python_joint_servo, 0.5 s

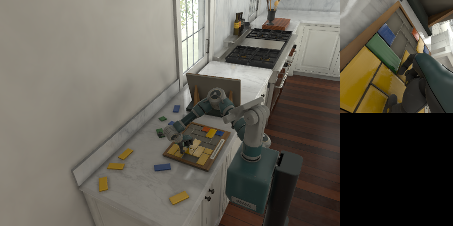R joints 109 36 -129 98 -88 99 -40, 485 -242 26, -26 0 -96, 1 -100 -1, 29, tips 16 17 108, 16 77 108, 6 45 62, -10 43 56, -22 42 51. Torso joints 710. Base. Camera -98 814 1110, 45 -70 -55, -86 -51 -6
arm.servo_j([1.903, 0.623, -2.256, 1.711, -1.540, 1.727, -0.701])
arm.gripper.move(0.029)
arm.move_thumb(0.016, 0.017, 0.108)
arm.move_index(0.016, 0.077, 0.108)
arm.move_middle(0.006, 0.045, 0.062)
arm.move_ring(-0.010, 0.043, 0.056)
arm.move_little(-0.022, 0.042, 0.051)
torso.move(0.710)
base.move(0.000, 0.000, 0.000)

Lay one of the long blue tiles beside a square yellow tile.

arm.servo_j([1.964, 0.569, -2.196, 1.757, -1.548, 1.751, -0.725])
arm.gripper.move(0.033)
arm.move_thumb(0.016, 0.014, 0.110)
arm.move_index(0.015, 0.081, 0.111)
arm.move_middle(0.006, 0.043, 0.073)
arm.move_ring(-0.010, 0.041, 0.063)
arm.move_little(-0.022, 0.040, 0.055)
